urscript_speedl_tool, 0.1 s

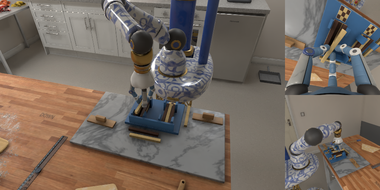R -11 531 618, 0 100 -1, 92 0 -38, 14, tips 0 -16 147, 13 8 146, -12 8 146. Base. Camera 625, -2 63 78, 100 3 0

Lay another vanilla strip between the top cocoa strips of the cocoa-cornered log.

speedl(in_tool([0.011, -0.002, -0.001, 0.01, 0.00, -0.08]), a=5)
rq_move(236)
set_thumb([0.000, 0.000, 0.000])
set_index([0.000, 0.000, 0.000])
set_middle([0.000, 0.000, 0.000])
set_base([0.000, 0.000, 0.00])
